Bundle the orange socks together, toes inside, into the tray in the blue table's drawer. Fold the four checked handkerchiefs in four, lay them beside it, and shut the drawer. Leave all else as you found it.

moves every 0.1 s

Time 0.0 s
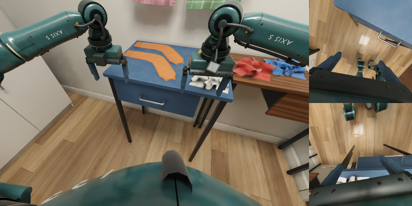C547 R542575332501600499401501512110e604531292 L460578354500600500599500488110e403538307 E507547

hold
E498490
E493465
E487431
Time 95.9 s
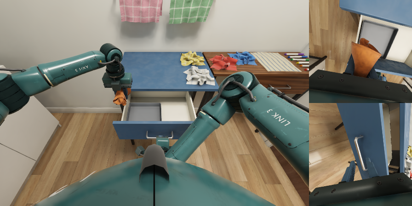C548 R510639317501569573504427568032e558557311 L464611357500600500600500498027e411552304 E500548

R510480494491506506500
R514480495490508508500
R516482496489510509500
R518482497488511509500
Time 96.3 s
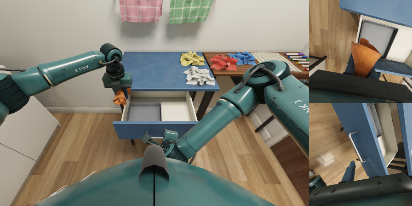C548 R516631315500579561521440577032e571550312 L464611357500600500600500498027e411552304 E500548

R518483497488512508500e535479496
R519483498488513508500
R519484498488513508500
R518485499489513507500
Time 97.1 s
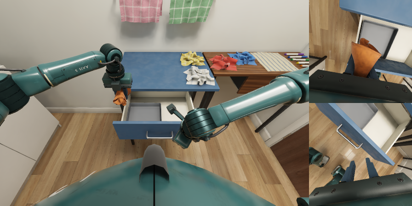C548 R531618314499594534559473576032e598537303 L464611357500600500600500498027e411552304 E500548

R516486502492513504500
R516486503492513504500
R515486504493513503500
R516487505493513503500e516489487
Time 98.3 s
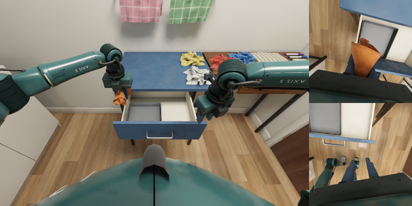C548 R551602321499600505595499530032e617529288 L464611357500600500600500498027e411552304 E500548

R516490510495515500500
R514491510496513500500
R512493508496511500500
R509495506497509500500
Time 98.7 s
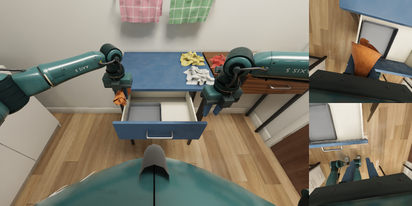C548 R556599325499600499599501512032e618528286 L464611357500600500600500498027e411552304 E500548

R506497504498506500500
R503499502
hold
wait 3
L500500499 B501500500
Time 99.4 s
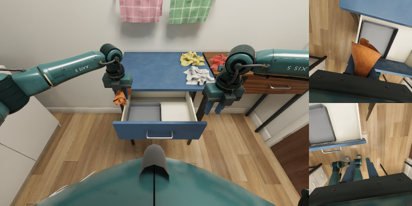C548 R558598326499600498600501508032e619528285 L464611357500600500600500498027e411552304 E500548

L499500497 B502500500
L499500496 B503499500
L499500496 B505499500
L499500495 B506499500
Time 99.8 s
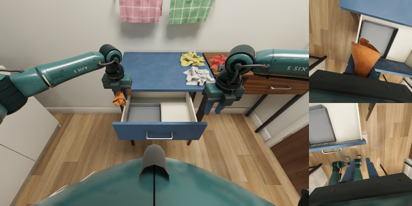C548 R558598326499600498600501508032e619528285 L464611355500600500600500498027e410552304 E500548

L499500493 B507499500
L498500492 B508499500
L498500491 B509498500
L498500491 B509498500
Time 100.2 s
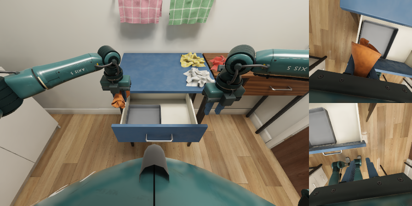C548 R558598326499600498600501508032e619528285 L463611352500600500600500498027e407553302 E500548

L499500489 B510498500
L498500488 B512498500
L497501488 B513498500
L497501487 B513498500
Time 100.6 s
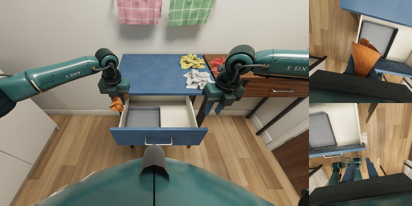C548 R558598326499600498600501508032e619528285 L462611347500600500600500498027e404553300 E500548

L497500486 B514497500
L497500485 B515497500
L498500485 B515497500
L497500484 B516497500
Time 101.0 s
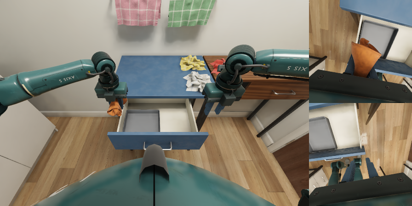C548 R558598326499600498600501508032e618528285 L461611341500600500600500498027e400553297 E500548

L497499483 B516497501
L497500483 B517497501
L497501484 B517497500
L496500483 B517497500
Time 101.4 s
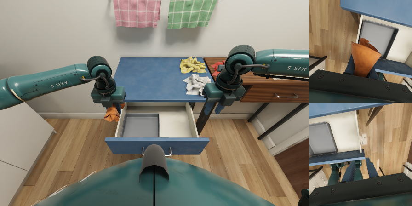C548 R558598326499600498600501508032e619528285 L460611334500600500600500498027e396553294 E500548

L497500483 B517497500
L497500482 B517497500
L497500482 B518497500
L496500483 B518497500
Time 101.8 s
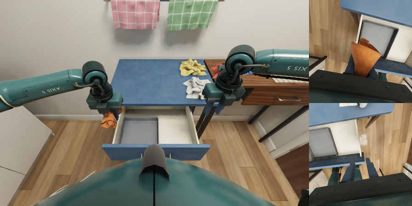C548 R558598326499600498600501508032e619528285 L458611327500600500600500498027e393553291 E500548

L496500483 B518497500
L497500483 B517497500
L497500483 B516497500
L497500483 B516497500
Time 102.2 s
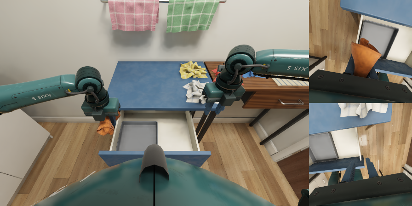C548 R558598326499600498600501508032e619528285 L457611319500600500600500498027e389553288 E500548

L497501484 B516497500
L497501485 B516497500
L497500485 B516497500
L497499486 B515497500
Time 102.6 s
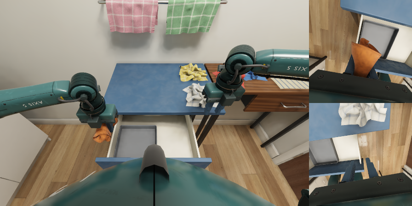C548 R558598326499600498600501508032e619528285 L456611313500600500600500498027e387553284 E500548

L498500486 B514498500
L498500487 B513498500
L498500488 B512498500
L498500488 B511498501
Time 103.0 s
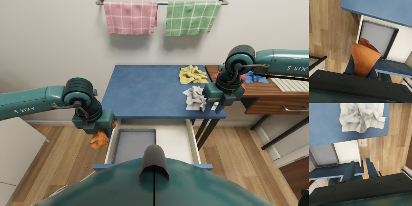C548 R558598326499600498600501508032e619528285 L455611307500600500600500498027e385553282 E500548

L498500490 B510498501
L497500491 B509498500
L498500492 B508498500
L499500492 B507499500
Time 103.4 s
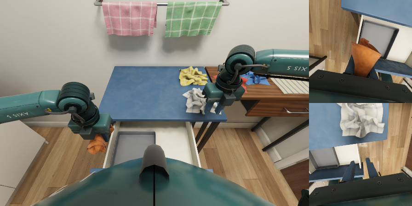C548 R558598326499600498600501508032e619528285 L454611303500600500600500498027e383553280 E500548

L499500494 B507499500
L499500495 B506499500
L500500496 B504499500
L500500497 B502499500
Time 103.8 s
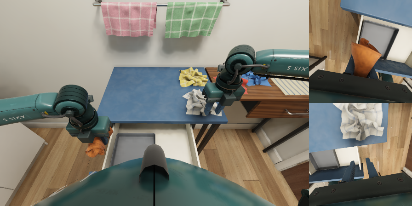C548 R558598326499600498600501508032e618528285 L454611301500600500600500498027e382553279 E500548

L499500498 B501500500
hold
L500500500
hold
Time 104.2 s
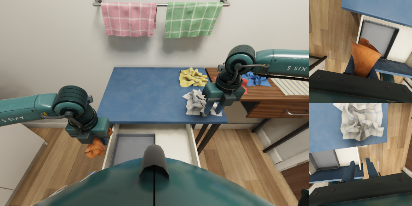C548 R558598326499600498600501508032e619528285 L454611301500600500600500498027e382553279 E500548

hold
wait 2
L504501501
L508502503
L514505505
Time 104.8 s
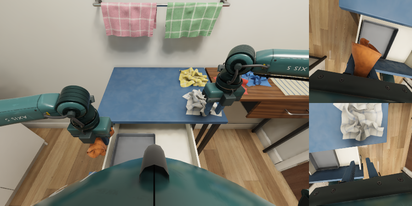C548 R558598326499600498600501508032e619528285 L455611301500600500600500498027e383554280 E500548

L518507506
L522511508
L524513509
L523515509
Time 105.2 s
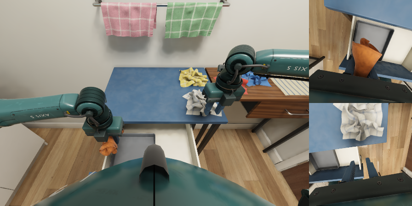C548 R558598326499600498600501508032e619528285 L464616304500600499600500498027e391558288 E500548

L521516508
L518518508
L515519508
L513521508
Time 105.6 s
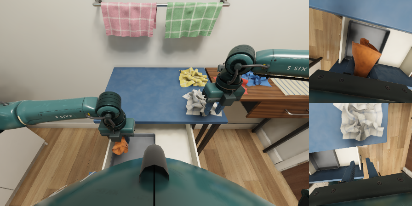C548 R558598326499600498600501508032e619528285 L472623308500600499600500498027e399563293 E500548

L511524508
L510527507501499500500
L509528507
L506528505500499499500
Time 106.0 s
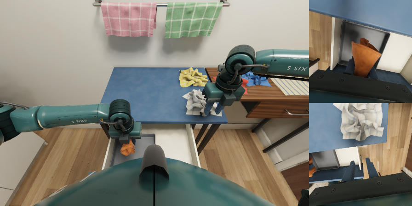C548 R558598326499600498600501508032e619528285 L476634311500600500600500499027e404568294 E500548

L503528503
L502528501
L501528501
L501528501
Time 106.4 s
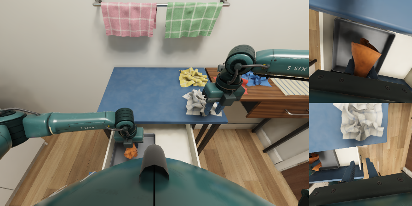C548 R558598326499600498600501508032e619528285 L477646312500600500600500499027e406573293 E500548

L500528501
L500525500
L500521500
L500516500
